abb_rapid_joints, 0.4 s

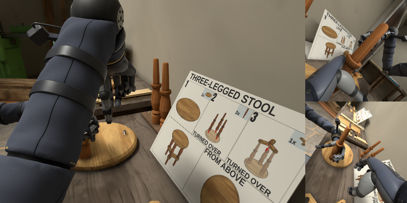R joints 23 44 -6 131 76 -96 -12, 405 -204 242, 0 0 -100, 50 87 0, 60, tips 15 9 124, 24 84 126, 6 84 125, -10 40 66, -22 39 60. L joints -2 13 -30 106 95 -51 -2, 332 -91 153, -49 -86 -12, -85 51 -16, 80, tips 20 31 114, 21 -61 108, 5 -66 117, -12 -66 118, -26 -85 110. Torso joints 697. Base. Camera 260 -635 437, 47 80 -37, 86 -51 -2
T_ROB_R: MoveAbsJ [23.0,43.6,-6.2,130.5,75.8,-96.3,-12.1], vmax, fine, tool0;
T_ROB_R: g_MoveTo 60.5;
T_ROB_R: Set_thumb [15.1,9.0,124.3];
T_ROB_R: Set_index [23.6,84.5,125.6];
T_ROB_R: Set_middle [6.2,84.5,125.2];
T_ROB_R: Set_ring [-10.1,40.2,66.4];
T_ROB_R: Set_little [-21.5,39.1,59.7];
T_ROB_L: MoveAbsJ [-1.5,13.5,-29.9,105.9,95.0,-51.4,-1.9], vmax, fine, tool0;
T_ROB_L: g_MoveTo 79.7;
T_ROB_L: Set_thumb [20.5,31.1,114.2];
T_ROB_L: Set_index [21.1,-61.0,108.3];
T_ROB_L: Set_middle [4.8,-66.2,116.9];
T_ROB_L: Set_ring [-11.6,-66.0,118.4];
T_ROB_L: Set_little [-26.2,-84.8,110.4];
Set_torso [696.8];
Set_base [0.0,0.0,0.0];

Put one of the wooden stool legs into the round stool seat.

T_ROB_R: MoveAbsJ [23.0,43.6,-6.3,130.5,75.8,-96.4,-12.1], vmax, fine, tool0;
T_ROB_R: g_MoveTo 60.3;
T_ROB_R: Set_thumb [15.3,8.8,124.3];
T_ROB_R: Set_index [23.6,84.7,125.7];
T_ROB_R: Set_middle [7.0,84.1,125.2];
T_ROB_R: Set_ring [-10.1,41.0,65.9];
T_ROB_R: Set_little [-20.5,39.1,59.6];
T_ROB_L: MoveAbsJ [-1.1,14.3,-29.1,106.0,95.8,-52.1,-1.1], vmax, fine, tool0;
T_ROB_L: g_MoveTo 95.5;
T_ROB_L: Set_thumb [12.6,34.1,110.2];
T_ROB_L: Set_index [21.1,-69.3,115.7];
T_ROB_L: Set_middle [4.3,-86.0,123.0];
T_ROB_L: Set_ring [-12.1,-91.0,122.0];
T_ROB_L: Set_little [-27.5,-90.0,108.8];
